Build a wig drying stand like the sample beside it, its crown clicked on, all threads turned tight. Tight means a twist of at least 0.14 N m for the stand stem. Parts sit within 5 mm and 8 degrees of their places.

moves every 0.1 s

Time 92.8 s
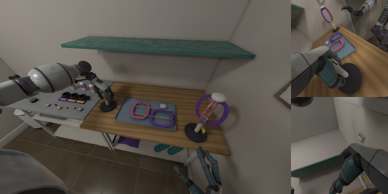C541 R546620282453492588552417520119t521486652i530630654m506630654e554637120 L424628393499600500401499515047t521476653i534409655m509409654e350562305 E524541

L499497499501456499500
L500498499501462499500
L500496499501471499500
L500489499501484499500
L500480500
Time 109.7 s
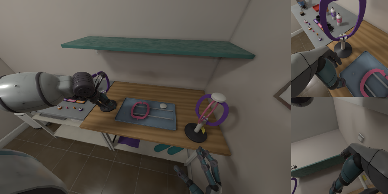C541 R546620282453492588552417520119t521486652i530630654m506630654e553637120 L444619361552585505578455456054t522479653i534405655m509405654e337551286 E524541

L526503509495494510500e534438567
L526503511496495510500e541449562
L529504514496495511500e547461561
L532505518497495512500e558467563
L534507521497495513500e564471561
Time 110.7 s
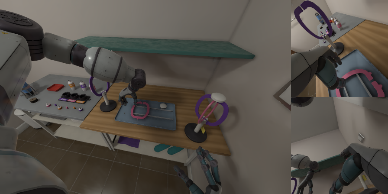C541 R546620282453492588552417520119t521486652i530630654m506630654e553637121 L473629380511599500597489478054t522479653i534405655m509405654e397517343 E524541

L518519512498497507500
L507514506499498503500
L501507501
hold
hold
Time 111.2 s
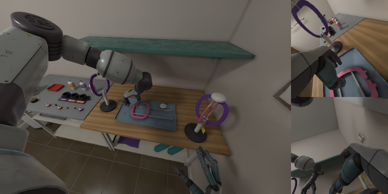C541 R546620282453492588552417520119t521486652i530630654m506630654e554637121 L477633382507600498598493481054t522479653i534405655m509405654e410519348 E524541

hold
hold
hold
hold
L497506499t500496500i500503500m500503500
L495512499t500494500i500505500m500504500e498510501
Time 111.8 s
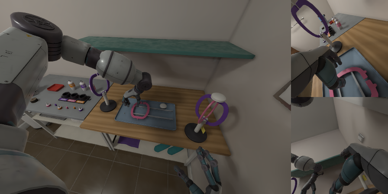C541 R546620282453492588552417520119t521486652i530630654m506630654e553637121 L476635382507600498598493481051t522478653i534406655m509406654e409519348 E524541

L495518498m500504500
L496519499t500496500i500505500m500504500
L498517500501500500500t500501500i499500500m500499500
L499516500t500496500i499502500m500502500
L500512499t500501500i500501500m500501500
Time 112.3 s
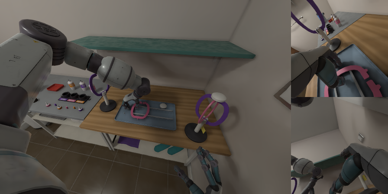C541 R546620281453492588552417520119t521486652i530630654m506630654e553637120 L475642381507600499598493481043t522474653i533410655m509409654e410524349 E524541

L500509500i500501500m500501500
Lt500493499i500504499m500503499
L501506500t501485497i500507499m500506498
Lt501483497i500508499m500507498
Lt501489498
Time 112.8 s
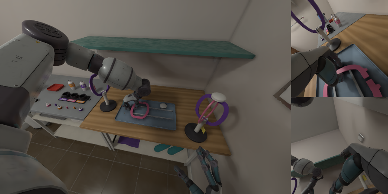C541 R546620282453492588552417520119t521486652i530630654m506630654e554637121 L474644381506600500598495481022t523459650i533417653m509417652e411524350 E524541

Lt499511502i500496501m500496502
Lt499514503i500493502
Li501492502
L500504499t500498501i501500501m500502501
L499502500t500491501i501504501m500506501
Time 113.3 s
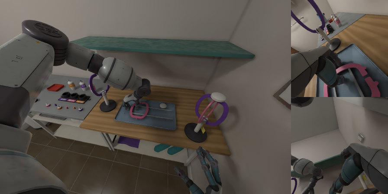C541 R546620282453492588552417520119t521486652i530630654m506630654e553637121 L474643381506600500598494481033t522469653i534416654m509415654e411524350 E524541

L499502500t500488500i500508500m500510500
Lt500490500i500510500m500511500
L502502500t500495500i500505500m500505500
Lt500497500i500504500m500505500
Lt500496499i499500500m500502499
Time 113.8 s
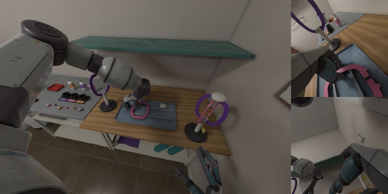C541 R546620282453492588552417520119t521486652i530630654m506630654e553637120 L475643381506600499598494481015t522459654i534424655m509425655e410524350 E524541

Lt501488496i499504499m500505498
Lt502481493i499508497m500508496
hold
Lt501482494i499509497m499510496
Lt501481494i498510497
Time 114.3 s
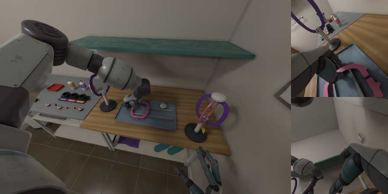C541 R546620282453492588552417520119t521486652i530630654m506630654e553637120 L475643381506600499598494481012t522457653i534424654m509425654e410524350 E524541

L500496500m499510496
L500488500
L501480500
L501478500
L500483499
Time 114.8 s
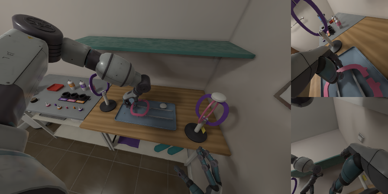C541 R546620282453492588552417520119t521486652i530630654m506630654e553637120 L475636381507600499598493481012t522457653i533425654m509425654e409521348 E524541

L500491500
Lt501482494i499508497
hold
hold
hold
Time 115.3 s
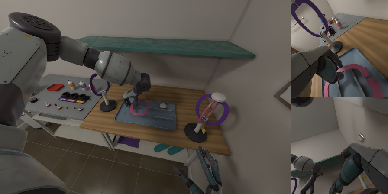C541 R546620281453492588552417520119t521486652i530630654m506630654e553637120 L475635381507600499598493481012t522457653i533425654m509425654e408520348 E524541

L499492500499502500500e495499498
L499483500498505500500
L498474501496510501500
L498471501495514502500
L497471501494517503500
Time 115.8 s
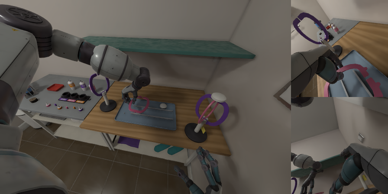C541 R546620282453492588552417520119t521486652i530630654m506630654e553637120 L474625381504600492594494466012t522457653i534425654m509425654e405515346 E524541

L497472501493519503500
L497474501493519504500
L498475502494519504500e491488493
L498477501494519504500e494490494
L498477501495519505500e494490494
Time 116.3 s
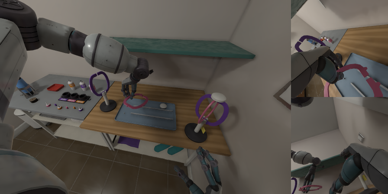C541 R546620282453492588552417520119t521486652i530630654m506630654e553637120 L472612381493598481578494438012t522457653i534425654m509425654e400508342 E524541

L497479500495519505500
L498478500495519505500
L498479500495519506500
L498479500496519506500
L497479500497519506500
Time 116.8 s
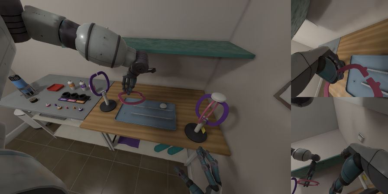C541 R546620281453492588552417520119t521486652i530630654m506630654e553637120 L470601381476595479554495416012t522457653i534425654m509425654e398502339 E524541

L496479500497518506500
L495479500498518506500
L495480501498518506500
L496484501499515505500
L497489500499510504500
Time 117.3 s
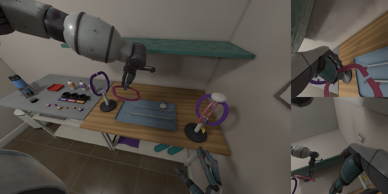C541 R546620282453492588552417520119t521486652i530630654m506630654e554637121 L467591382461591486527496404012t522457653i534425654m509425654e394496334 E524541

L498494500499505502500
hold
hold
hold
L499497500500504501500e495501498
L497492500500508502500e492502496
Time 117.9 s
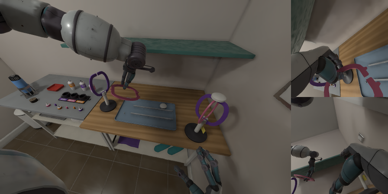C541 R546620281453492588552417520119t521486652i530630654m506630654e553637120 L467590381459590487523496403012t522457653i534425654m509425654e393495333 E524541

L494486501500513504500
L492481501500516505500
L491479502500518505500
L490479501500519505500
L488479502501519505500
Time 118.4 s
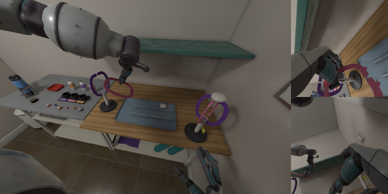C541 R546620282453492588552417520119t521486652i530630654m506630654e553637120 L463581383450587499496497400012t522457653i534425654m509425654e384494327 E524541

L487479503501519505500
L485479503501519504500
L484478504502520503500
L483479504502520503500
L481479504502519503500
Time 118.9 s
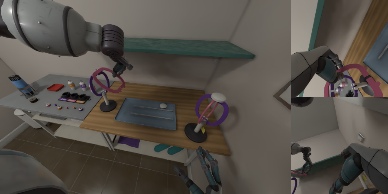C541 R546620282453492588552417520119t521486652i530630654m506630654e554637120 L455570385447582520462498407012t522457653i534425654m509425654e367499315 E524541

L481479505502519503500
L481480505503519503500e461539473
L482481504503519503500
L483483503504519504500
L485484502504519504500
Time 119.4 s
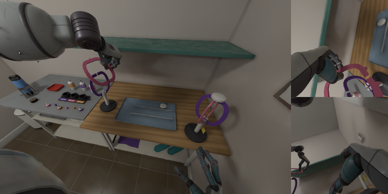C541 R546620282453492588552417521119t521486652i530630654m506630654e554637120 L446560388453578541434499425012t522457653i534425654m509425654e349517302 E524541

L486485501505519504500
L487486501506518505500
L488487500507518505500
L489488499507518505500
L490489498508517504500
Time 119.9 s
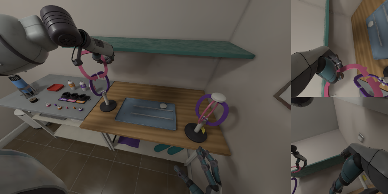C541 R546620282453492588552417521119t521486652i530630654m506630654e554637120 L441553389464569563413500450012t522457653i534425654m509425654e340541292 E524541

L491490498509517504500
L492492497509517504500
L493492496510516504500
L494493496510516504500
L495494496511516503500e500537482
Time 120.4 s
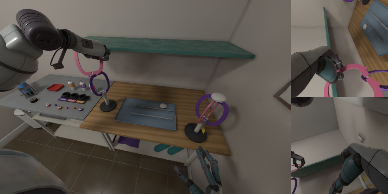C541 R546620282453492588552417521119t521486652i530630654m506630654e554637120 L438548388481555581403500478012t522457653i534424654m509426654e339564284 E524541

L495495496511516502500t500482494i499508498
L495496495512516501500
L496495495512516501500
L497496495512515500500
L497497495513515500500
